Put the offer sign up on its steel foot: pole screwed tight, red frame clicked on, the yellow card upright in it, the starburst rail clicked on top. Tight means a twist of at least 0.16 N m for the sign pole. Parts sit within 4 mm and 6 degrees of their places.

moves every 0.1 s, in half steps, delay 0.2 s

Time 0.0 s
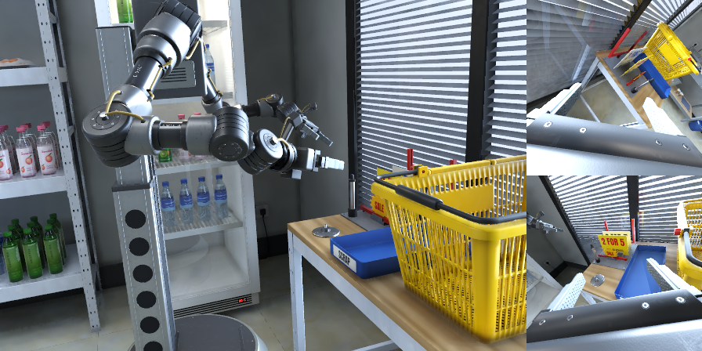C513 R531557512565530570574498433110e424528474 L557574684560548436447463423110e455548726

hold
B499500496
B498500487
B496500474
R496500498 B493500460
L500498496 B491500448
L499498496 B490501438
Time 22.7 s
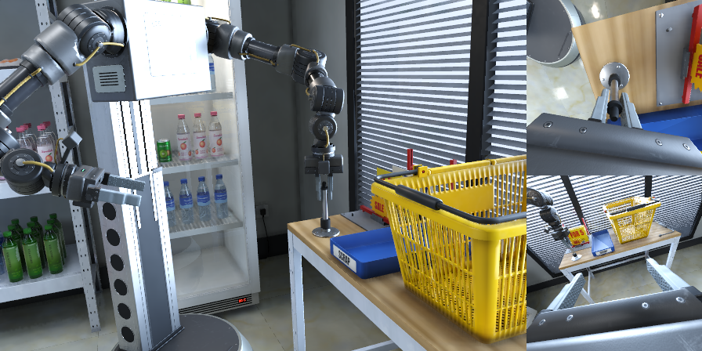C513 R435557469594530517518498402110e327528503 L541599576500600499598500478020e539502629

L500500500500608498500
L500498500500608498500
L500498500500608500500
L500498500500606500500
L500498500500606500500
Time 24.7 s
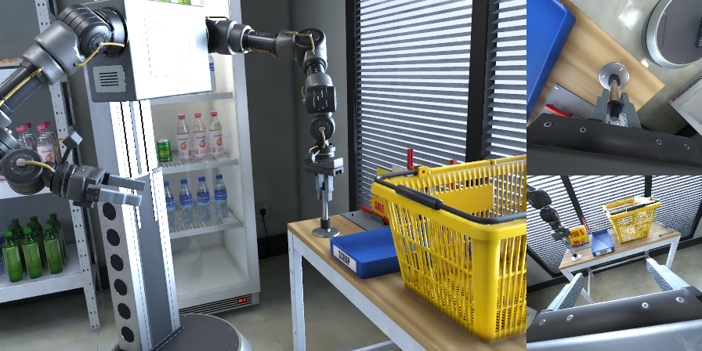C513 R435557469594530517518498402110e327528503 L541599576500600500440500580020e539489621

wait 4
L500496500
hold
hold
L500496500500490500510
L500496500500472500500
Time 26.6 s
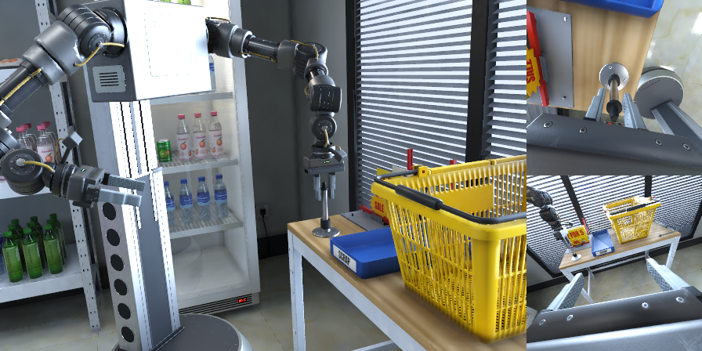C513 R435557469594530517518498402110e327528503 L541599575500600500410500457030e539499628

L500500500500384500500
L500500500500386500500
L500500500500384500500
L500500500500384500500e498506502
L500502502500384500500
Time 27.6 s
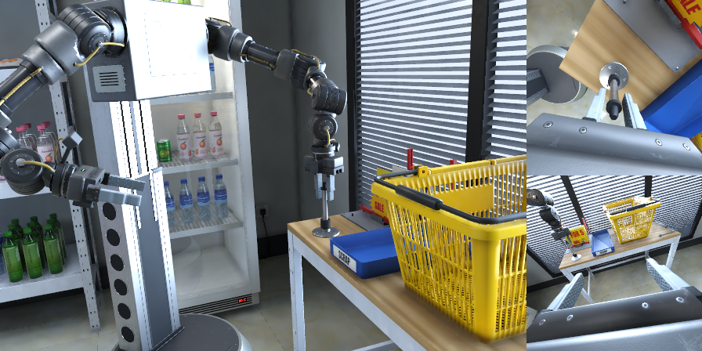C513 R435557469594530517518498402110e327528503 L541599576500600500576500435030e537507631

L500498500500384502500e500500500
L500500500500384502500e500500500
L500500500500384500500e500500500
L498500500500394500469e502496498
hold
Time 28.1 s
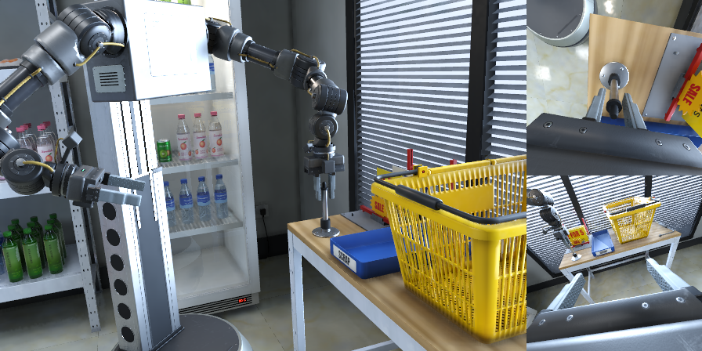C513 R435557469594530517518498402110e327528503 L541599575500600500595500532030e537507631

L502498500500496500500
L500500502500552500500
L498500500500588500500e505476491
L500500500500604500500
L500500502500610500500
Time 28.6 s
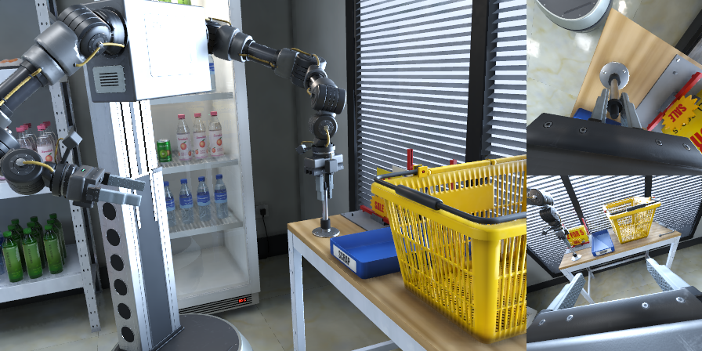C513 R435557469594530517518498402110e327528503 L541599575500600500590500544020e538506631

L500500502500608500500
L500500502500606500500
L500500500500606498500e504470484
L502500500500608498500
L502500500500606498500
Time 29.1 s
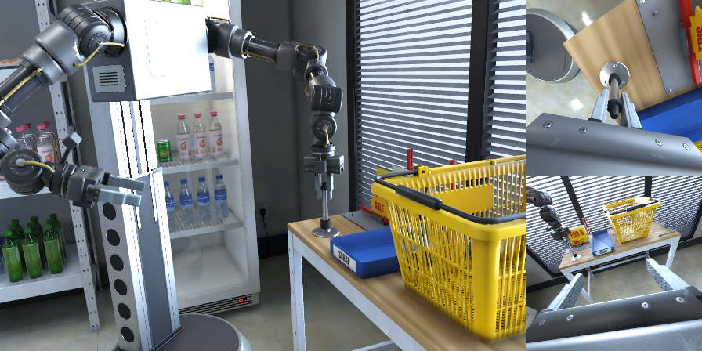C513 R435557469594530517518498402110e327528503 L541599575500600500582500443020e539497627

L502500500500606500500
L502500500500606500500e500470484
L502500500500606498500
L502500500500606498500
L502500500500608500500e499486492
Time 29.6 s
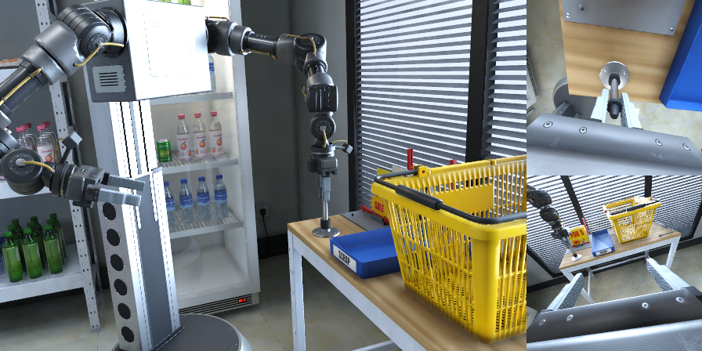C513 R435557469594530517518498402110e327528503 L541599576499600500510500401020e540492624

L502500498500606500500e499496496
L502500498500608500500e500502504
L502500498500606500500
L502500498500606500500e499498496
L500500498500608500500e500502502
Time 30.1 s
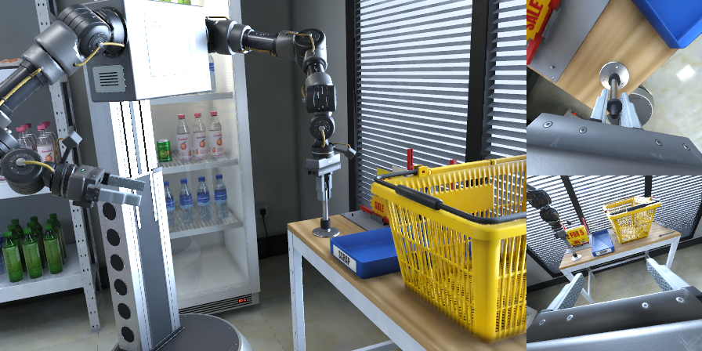C513 R435557469594530517518498402110e327528503 L541599576500600500424500435020e539489622

L500500498500608500500e500504502
L500500498500608500500e500500500
L500500498500606500500e500502502
L500500498500606500500e500500502
L500500498500608500500e499498496
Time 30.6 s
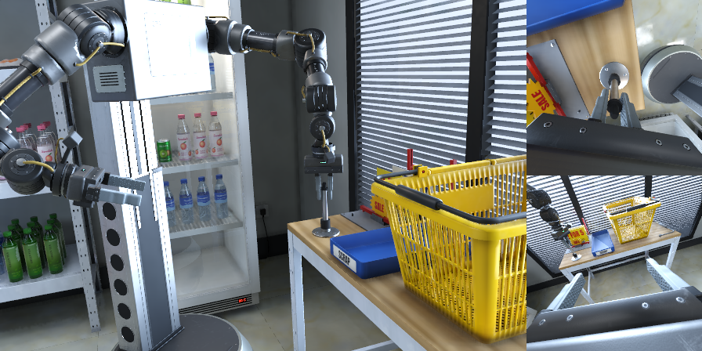C513 R435557469594530517518498402110e327528503 L541599576500600500403500526020e539488622

L500500498500608500500
L498500498500600500500
L498500498500564500500
L498498498500524500500
hold
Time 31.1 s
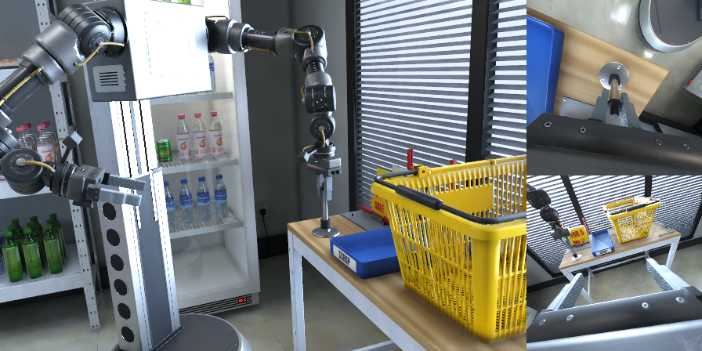C513 R435557469594530517518498402110e327528503 L541599576500600500461500592020e539486620

hold
L498498498500488500510
L498498498500472500500
L498498498500436500500
L500500502500404500500
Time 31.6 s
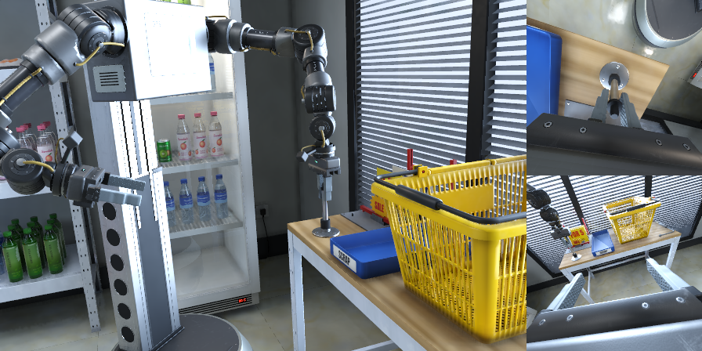C513 R435557469594530517518498402110e327528503 L541599576500600500461500592020e539486619

L502502502500386500500
L502502502500384500500
L500500502500384500500
L500500502500386500500
L500500500500386500500
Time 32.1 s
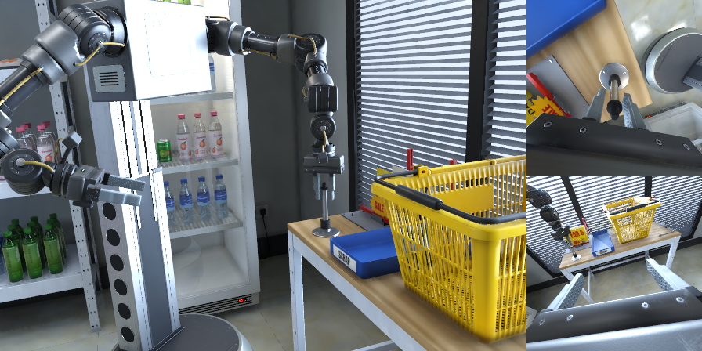C513 R435557469594530517518498402110e327528503 L541599575500600500404500527030e540492624

L500500500500384500500
L500500500500386500500
L500500500500384500500
L500502500500384500500
L500500500500386500500
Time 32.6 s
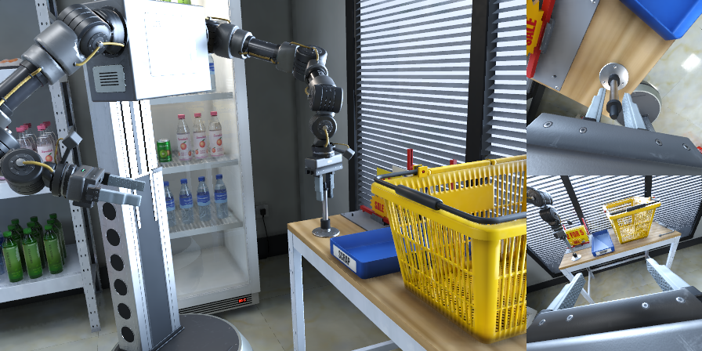C513 R435557469594530517518498402110e327528503 L541599575500600500435500424030e539501629

L500500500500384500500
L500500500500384500500e495518505
L500500500500384500500e498506500
L500500500500384500500e500498498
L498500500500384500500e500500498
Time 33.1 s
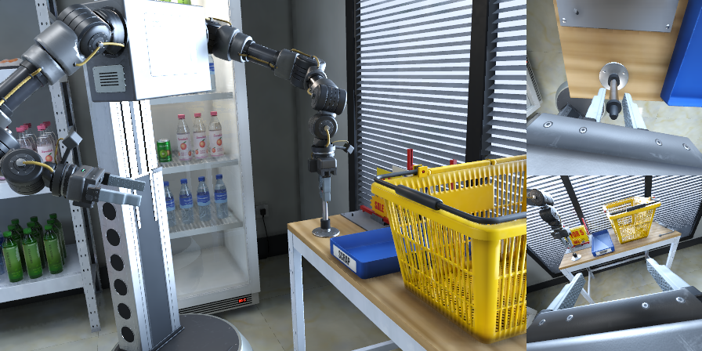C513 R435557469594530517518498402110e327528503 L541599576500600500533500406030e537507631

L498500500500384502500e500500498
L500500500500384502500e498504498
L502500500500386500500e500500500
L500500502500384500500e500500496
L500498500500384500500e500500500
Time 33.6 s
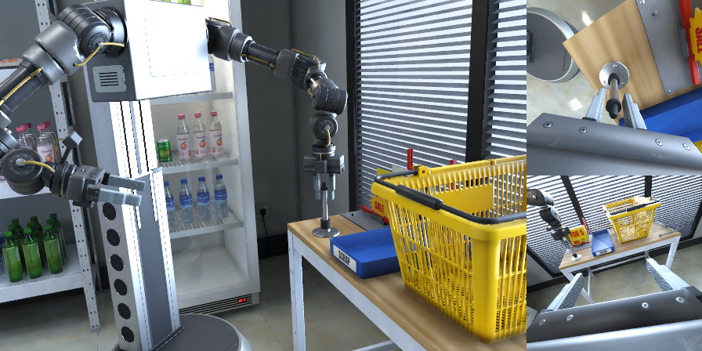C513 R435557469594530517518498402110e327528503 L541599575500600500596500471030e537507631

L500498500500386500500e500498500
L498500500500394500469
L500500500
L500502502500498502500
L498502500500556502500e505482495
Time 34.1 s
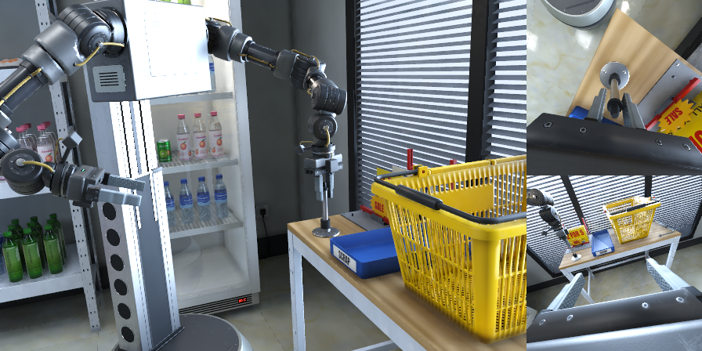C513 R435557469594530517518498402110e327528503 L541599575501600500578500563022e537507631

L498502500500594500500
L500502500500612500500
L500502500500614500500
L500502500500614500500
L500502502500614500500e506470485
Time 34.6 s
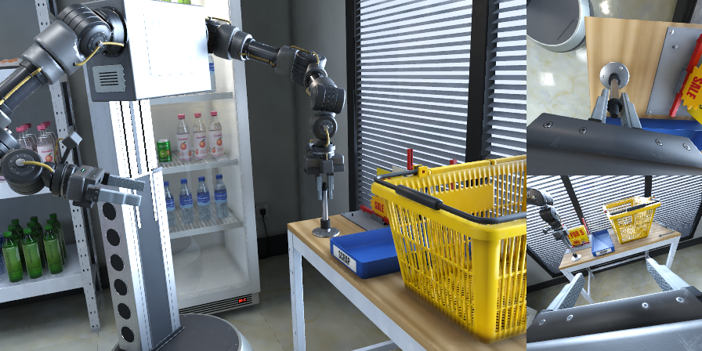C513 R435557469594530517518498402110e327528503 L541599575500600500600500503020e538504630

L500500502500614500500
L502500500500614498500
L502500500500614498500
L502500500500614498500
L502500500500614500500e500468480
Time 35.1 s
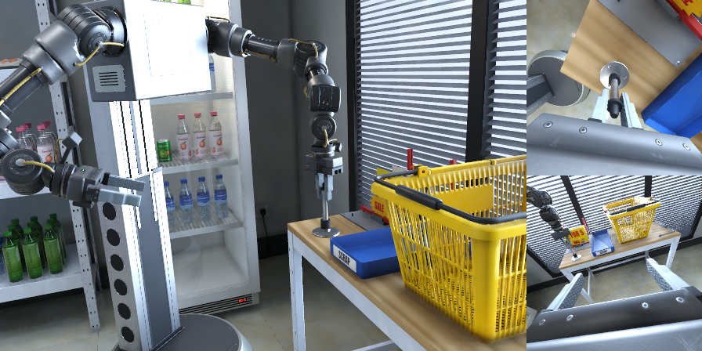C513 R435557469594530517518498402110e327528503 L541599575500600500554500416020e540496627

L502500500500614500500
L502500500500614498500
L502500498498614498500e499482490
L502500498498614500500e500498498
L502500498500614500500e500504502
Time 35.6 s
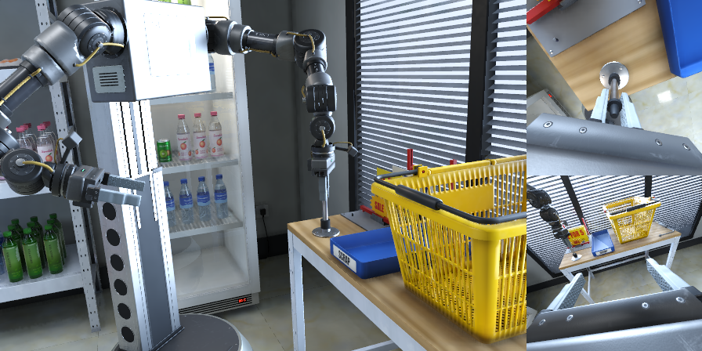C513 R435557469594530517518498402110e327528503 L541599576500600500455500410020e539489622

L502500498500614500500e500502502
L500500498500614500500e499498496
L500500498500614500500e499498496
L500500498500614500500e500502502
L500500498500616500500e500500502
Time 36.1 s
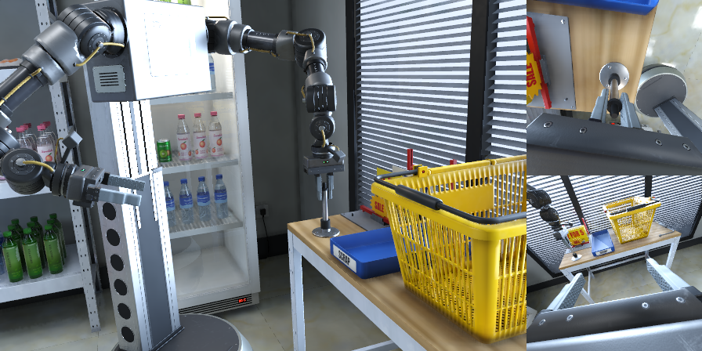C513 R435557469594530517518498402110e327528503 L541599576500600500400500502020e539488622

L500500498500612500500e499498496
L500500498500602500500e498496498
L500500498500588500500e500502502
L500500500500568500500
L502500500500548500500
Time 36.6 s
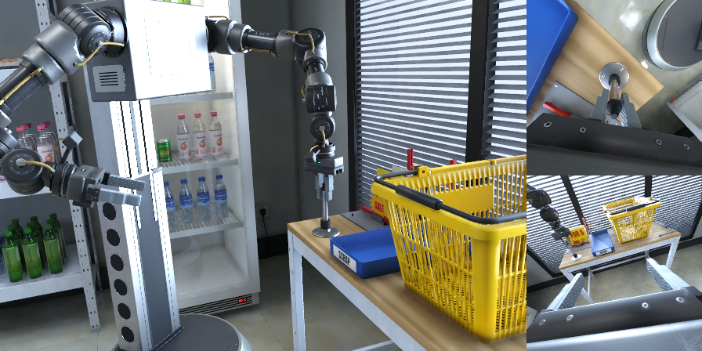C513 R435557469594530517518498402110e327528503 L541599575500600500441500581021e539489622

L502500500500532500500
L500500500500520500500
L500500500500512500500
hold
hold
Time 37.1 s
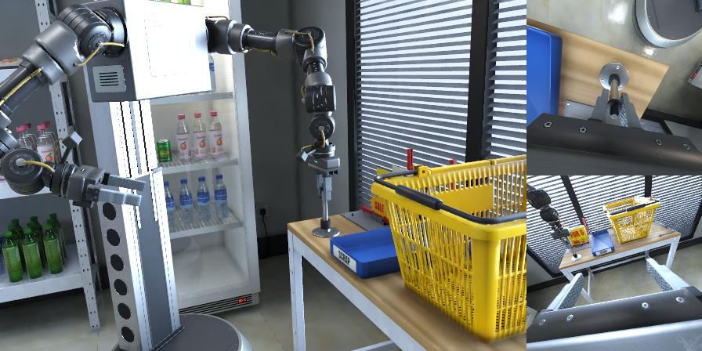C513 R435557469594530517518498402110e327528503 L541599576500600500464500593021e539487621

L500500500500502500525
hold
hold
hold
hold
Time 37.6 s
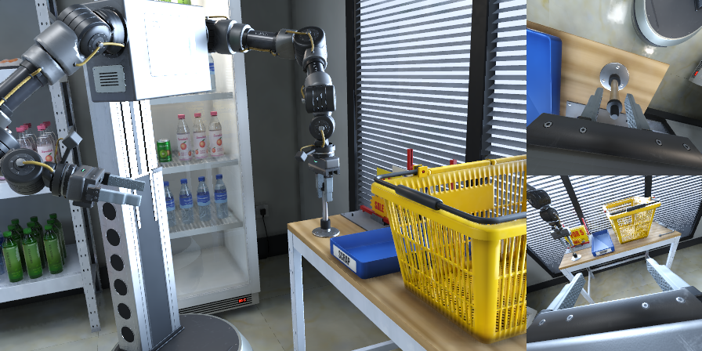C513 R435557469594530517518498402110e327528503 L541599575500600500466500594045e539487621

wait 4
L500502500
hold
hold
hold
L502488502500492498500
L502470502500482496500
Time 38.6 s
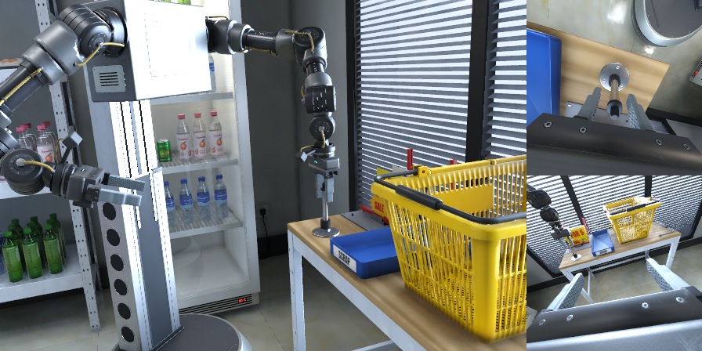C513 R435557469594530517518498402110e327528503 L541599575500600500466500594045e539487621

L502444502501464492500
L506422503501448488500
L518410514500428482500
L537410527499412476500
L559434545495404473500
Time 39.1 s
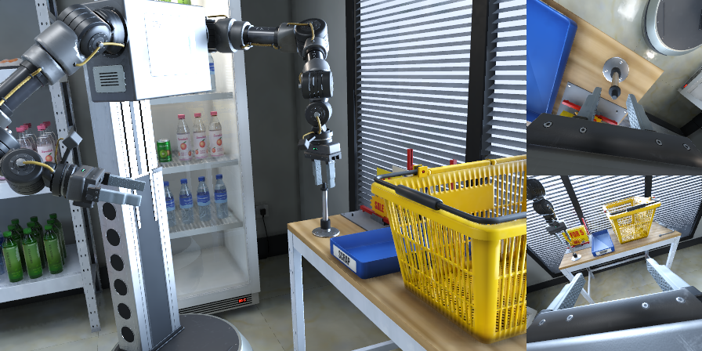C513 R435557469594530517518498402110e327528503 L542586576507600501439503580045e541481623

L579462560490400471500
L592480570484398468500e516494548
L596482572480398467500
L594482572476402465500
L592480572472404464500
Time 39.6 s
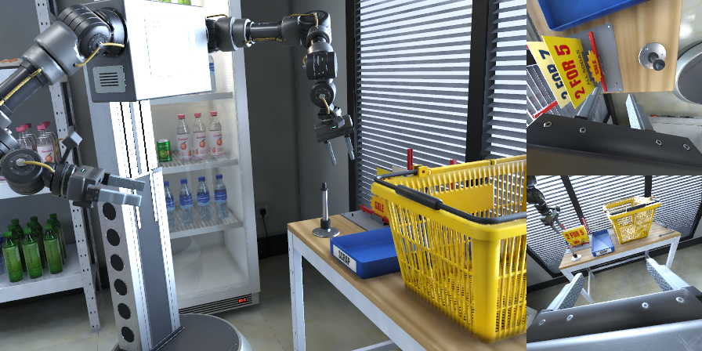C513 R435557469594530517518498402110e327528503 L560573590528596508404528503045e545474633

L592482572466406462500
L594482570462406461500
L594486568459410459500
L596490568457412458500
L595502564455420458500
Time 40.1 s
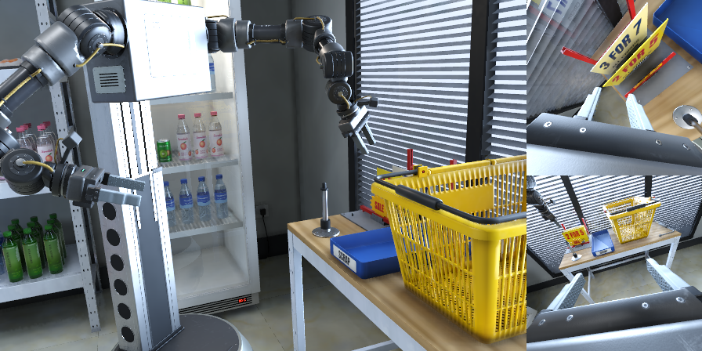C513 R435557469594530517518498402110e327528503 L585568608548586515451541423045e548476647

L597512560454428460500
L590520551460444467500e497532528
L579524542467456472500
L557522527476470479500
L535518514485482488500
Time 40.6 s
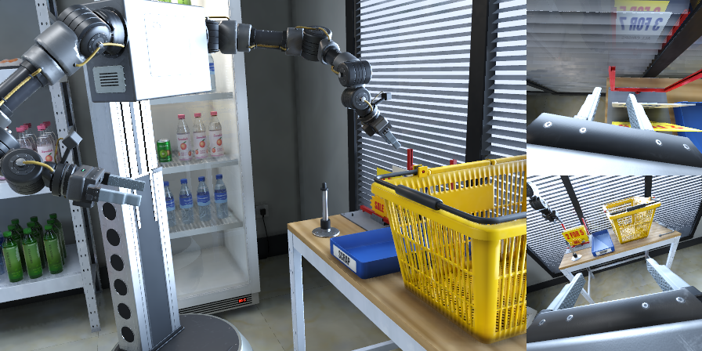C513 R435557469594530517518498402110e327528503 L609570624564574521519511402045e548483658

L516508504
L504504500498500498500
hold
hold
hold
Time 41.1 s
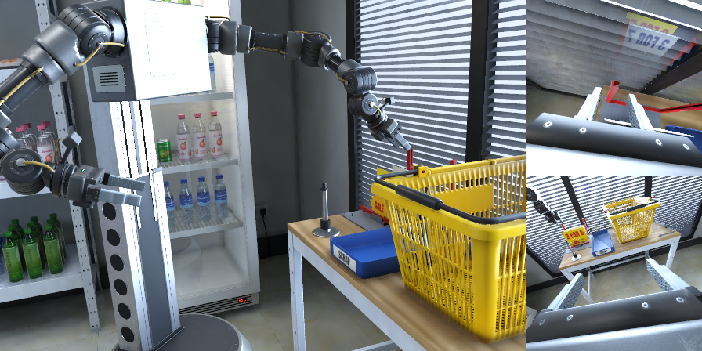C513 R435557469594530517518498402110e327528503 L616574627567571522531500405045e548488658

hold
L500498498
hold
L500500498
hold
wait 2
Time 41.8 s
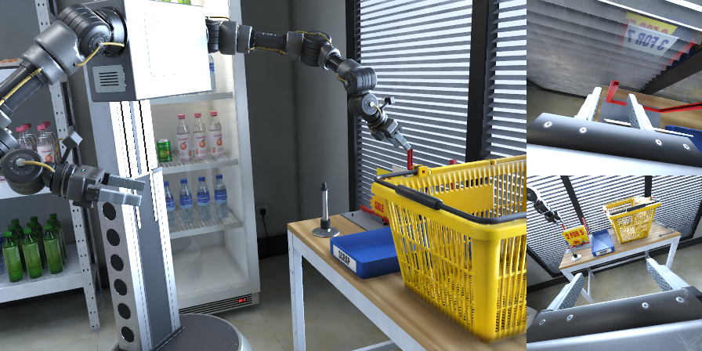C513 R435557469594530517518498402110e327528503 L616573627567571522531500405045e548488658

L506506503
L513514506
L525530509
L537540513
L540544515
L537540513
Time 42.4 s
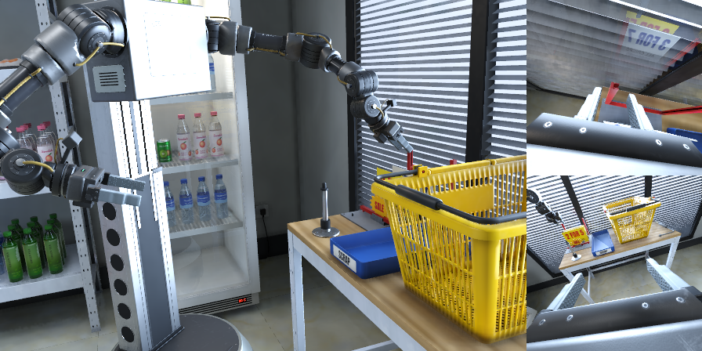C513 R435557469594530517518498402110e327528503 L619577628567571522531500405045e547490657

L525530509
L517518506
hold
hold
L500502500
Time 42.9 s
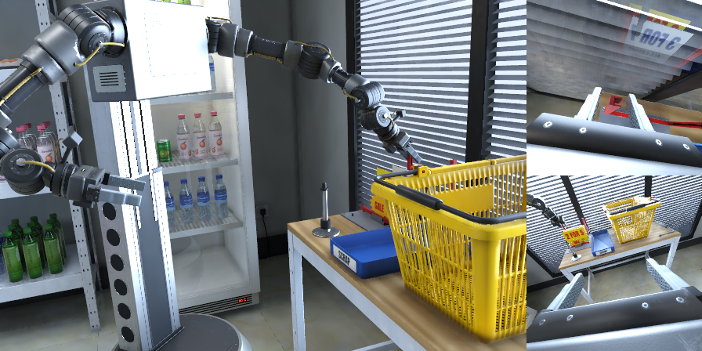C513 R435557469594530517518498402110e327528503 L627585631567571522531501405045e545498651

L500502500498500498460
L500500500498500500460
L500500500500500500460
L500498500500500500461
hold
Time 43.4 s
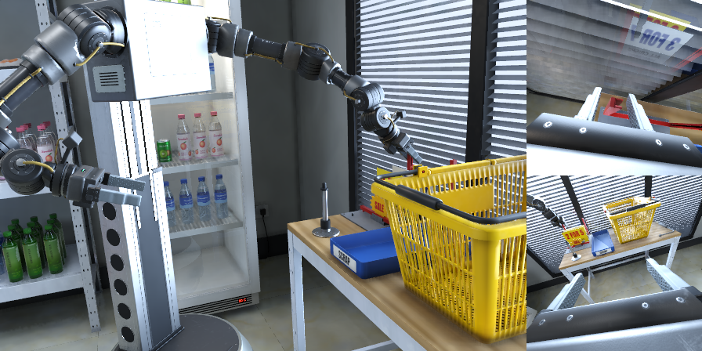C513 R435557469594530517518498402110e327528503 L627586631567571521531500405038e545498651

hold
L500500500
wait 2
L500488500
L500472500
L500444500
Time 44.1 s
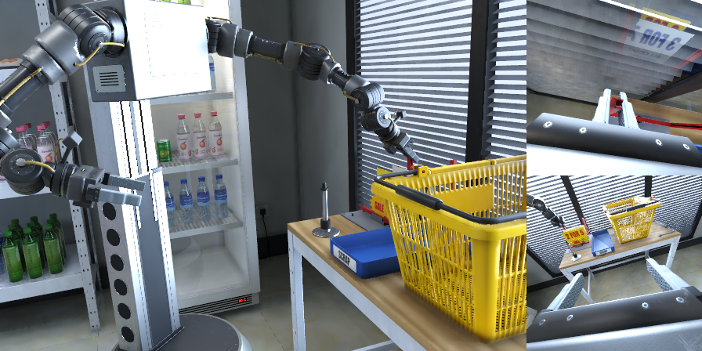C513 R435557469594530517518498402110e327528503 L627586631567571522531500405014e545498652

L500418502
L500396500
L500382500e513418528
L500376500
L496376500
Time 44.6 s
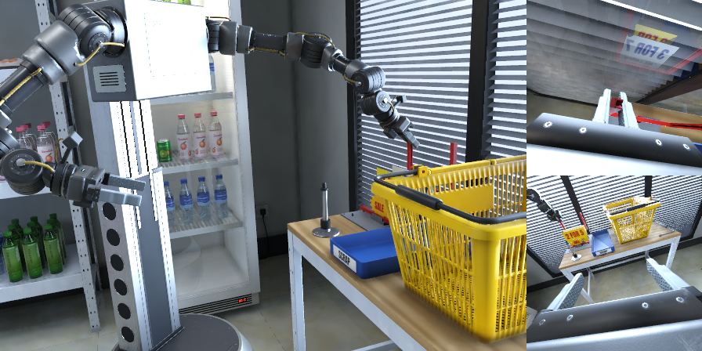C513 R435557469594530517518498402110e327528503 L627570631567571521530500405014e548487658

L477388493
L449404486
L418440476e499456506
L397474465e499452478
L386496462e496440451
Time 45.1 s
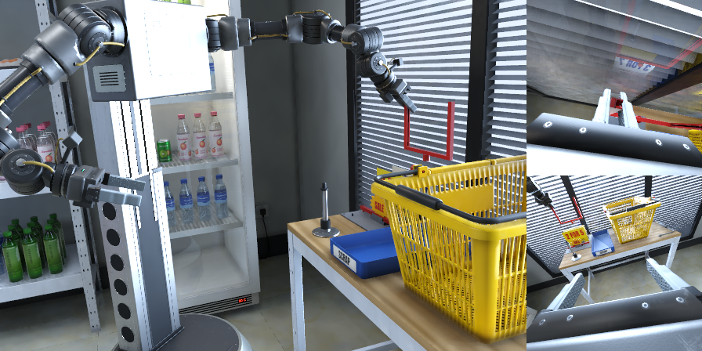C513 R435557469594530517518498402110e327528503 L622541629567571521530500405014e549468665

L380500461e490426430
L380504463e484428415
L381502465e474428396
L381502465e462430379
L379502465e451438371
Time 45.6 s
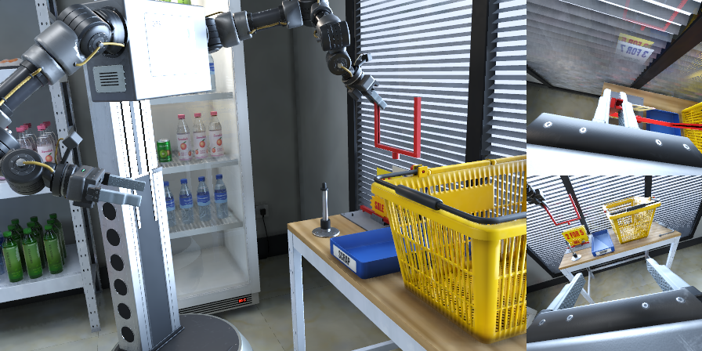C513 R435557469594530517518498402110e327528503 L593538619568570520530499405014e547452653

L380502463e442452368
L382502463e433464369
L382502463e420468367
L383506466e414484377
L395514471e426504396
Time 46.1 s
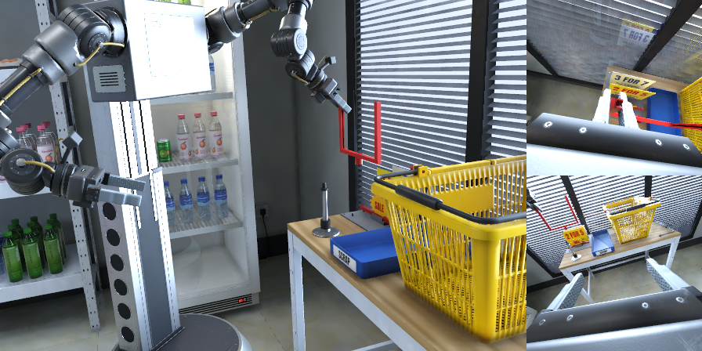C513 R435557469594530517518498402110e327528503 L563538610568571521530499405014e534438621

L412524475
L444528483
L471526490
L490516499
L498506502
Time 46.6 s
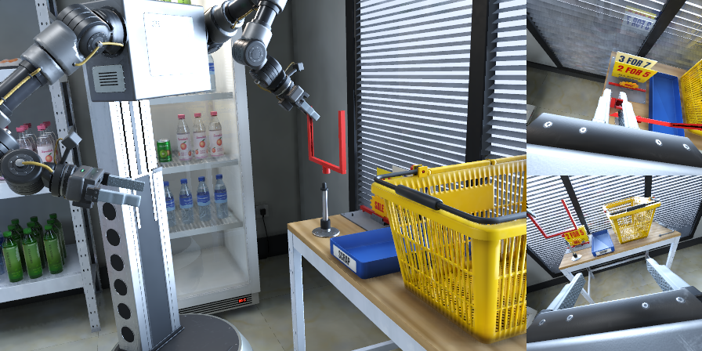C513 R435557469594530517518498402110e327528503 L539542603567571522531500405014e518440596

hold
hold
L500512498
L502524496
L502530498
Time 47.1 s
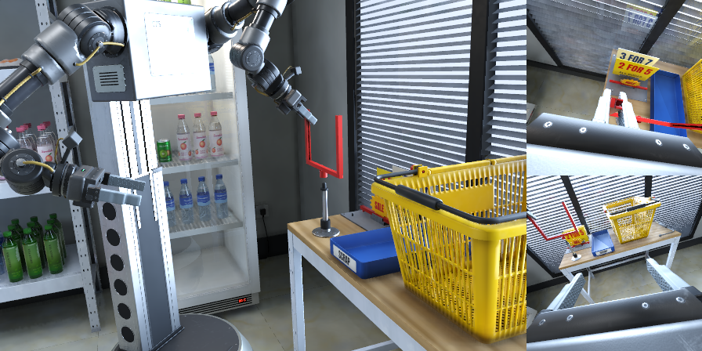C513 R435557469594530517518498402110e327528503 L537544603567571522531500405014e517442595

L502530500
L500530500
L500526498
L500522496
L501520494
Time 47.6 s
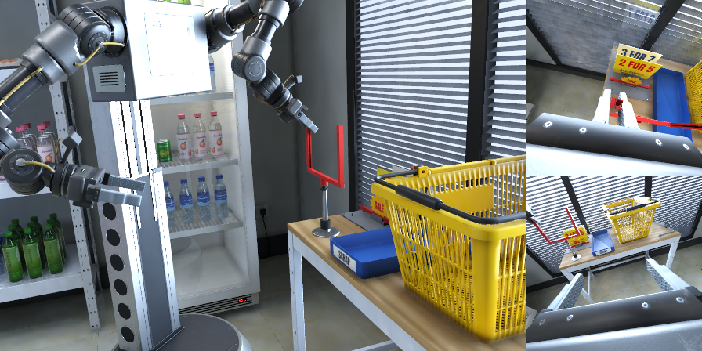C513 R435557469594530517518498402110e327528503 L538552602567571522531500405014e518450593

L503520492
R504502497
hold
hold
L503512492
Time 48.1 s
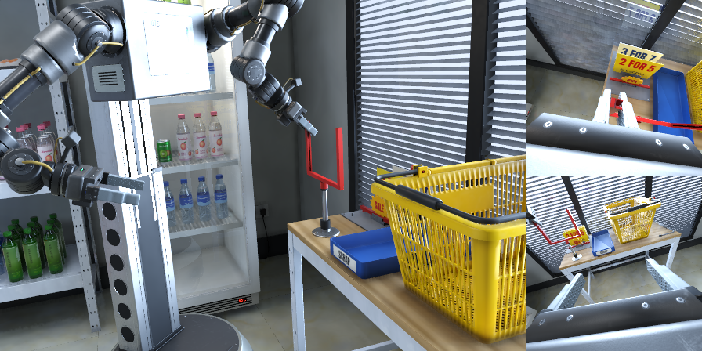C513 R435557470594530517518498402110e327528503 L538553602568570521531499405014e518452593

L503506494
L503500494
L500496498
L500494500498500500500
R500500500
hold
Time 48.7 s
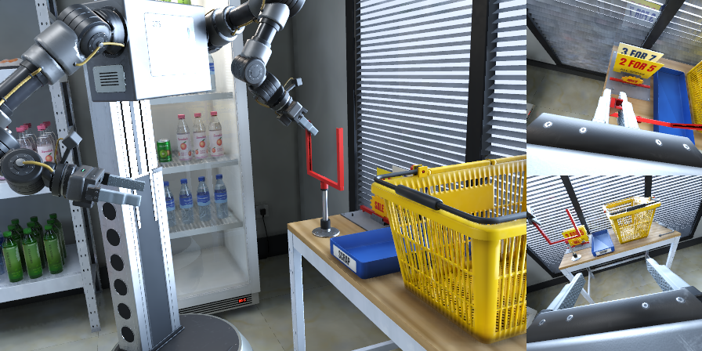C513 R435557469594530517518498402110e327528503 L538553602567571522531500405014e518451593

hold
L500496498498500500531
hold
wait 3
L498496500
hold
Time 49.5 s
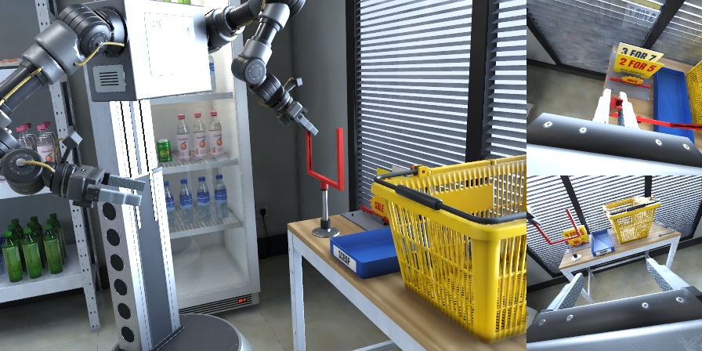C513 R435557469594530517518498402110e327528503 L538552602567571522531500405017e518451593

hold
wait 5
L500500502
hold
hold
hold
